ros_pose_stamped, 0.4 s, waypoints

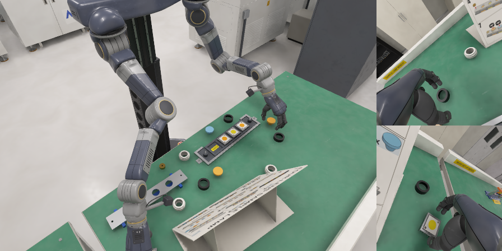R 599 -491 48, 0 0 -100, 84 -55 0, 60, tips 15 9 125, 24 84 125, 6 84 125, -10 40 66, -22 39 60. L 540 243 101, 0 0 -100, -100 1 0, 61, tips 15 -9 124, 24 -85 125, 6 -85 126, -10 -40 66, -21 -40 59. Base. Camera 891 -544 906, -53 45 -72, 67 75 -3
right_pose: {position: {x: 0.5991, y: -0.4912, z: 0.0480}, orientation: {x: 0.880, y: 0.475, z: -0.002, w: 0.000}}
right_gripper: {position: 0.0604}
right_thumb: {thumb_x: 0.0151, thumb_y: 0.0089, thumb_z: 0.1246}
right_index: {index_x: 0.0237, index_y: 0.0844, index_z: 0.1254}
right_middle: {middle_x: 0.0060, middle_y: 0.0844, middle_z: 0.1253}
right_ring: {ring_x: -0.0096, ring_y: 0.0404, ring_z: 0.0663}
right_little: {little_x: -0.0216, little_y: 0.0389, little_z: 0.0599}
left_pose: {position: {x: 0.5401, y: 0.2427, z: 0.1012}, orientation: {x: 0.704, y: -0.710, z: 0.000, w: 0.003}}
left_gripper: {position: 0.0606}
left_thumb: {thumb_x: 0.0153, thumb_y: -0.0090, thumb_z: 0.1244}
left_index: {index_x: 0.0237, index_y: -0.0846, index_z: 0.1252}
left_middle: {middle_x: 0.0062, middle_y: -0.0847, middle_z: 0.1257}
left_ring: {ring_x: -0.0101, ring_y: -0.0399, ring_z: 0.0660}
left_little: {little_x: -0.0211, little_y: -0.0396, little_z: 0.0592}
base: {forward: 0.0000, left: 0.0000, turn_left: 0.000}

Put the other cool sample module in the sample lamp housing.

right_pose: {position: {x: 0.5990, y: -0.4917, z: 0.0230}, orientation: {x: 0.880, y: 0.475, z: -0.002, w: 0.001}}
right_gripper: {position: 0.0535}
right_thumb: {thumb_x: 0.0152, thumb_y: 0.0123, thumb_z: 0.1246}
right_index: {index_x: 0.0236, index_y: 0.0814, index_z: 0.1254}
right_middle: {middle_x: 0.0060, middle_y: 0.0814, middle_z: 0.1253}
right_ring: {ring_x: -0.0098, ring_y: 0.0397, ring_z: 0.0662}
right_little: {little_x: -0.0205, little_y: 0.0385, little_z: 0.0600}
left_pose: {position: {x: 0.5401, y: 0.2425, z: 0.1012}, orientation: {x: 0.708, y: -0.706, z: -0.001, w: -0.002}}
left_thumb: {thumb_x: 0.0153, thumb_y: -0.0088, thumb_z: 0.1244}
left_index: {index_x: 0.0237, index_y: -0.0842, index_z: 0.1252}
left_middle: {middle_x: 0.0062, middle_y: -0.0854, middle_z: 0.1255}
left_ring: {ring_x: -0.0102, ring_y: -0.0400, ring_z: 0.0656}
left_little: {little_x: -0.0208, little_y: -0.0396, little_z: 0.0592}
base: {forward: 0.0001, left: 0.0000, turn_left: 0.000}
